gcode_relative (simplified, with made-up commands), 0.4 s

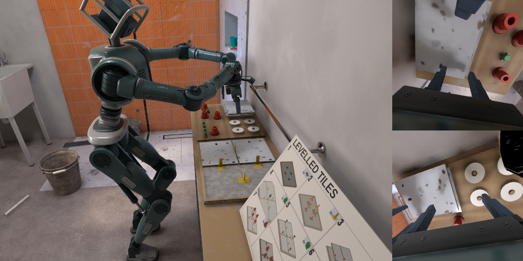R 574 13 91, 13 14 -98, -4 -99 -15, 110. L 561 178 80, 1 -1 -100, -100 0 -1, 52. Base. Camera 324 -1277 635, 3 89 -46, 100 -6 -5

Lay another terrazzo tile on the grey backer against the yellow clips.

M100 (base) -0.4 41.0 0.0
